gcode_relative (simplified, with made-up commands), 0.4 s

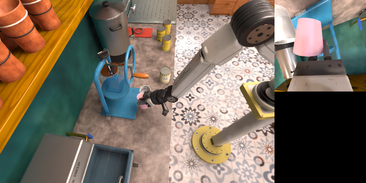R 640 -97 916, 74 -23 -64, 43 88 18, 14. Camera 630 240 1566, 3 -52 -85, -99 8 -8

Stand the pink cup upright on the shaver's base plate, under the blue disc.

G91 G1 X32.9 Y11.1 Z-14.4 A-12.2 B0.8 C-7.5 S10.1
